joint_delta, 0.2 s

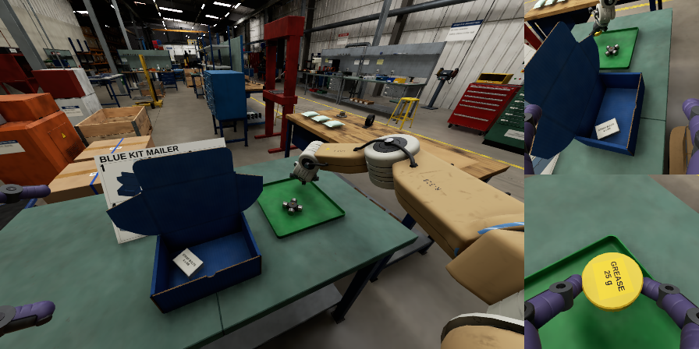R joints 93 33 -117 59 -48 -31 -116, 637 -484 61, 58 -48 -66, -62 -78 2, 47, tips 0 -32 146, 0 32 146. L joints 92 56 -23 143 -75 25 -157, 300 138 368, 36 -77 -52, -93 -24 -28, 126, tips 0 75 146, 0 -74 147. Torso joints 517. Base. Head -24 33. Camera 103 -35 526, 76 -34 -55, -40 -92 0

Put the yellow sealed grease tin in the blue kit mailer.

R580606474706514518433485t500516496i500477494 L500500500501500500500500 B500500500
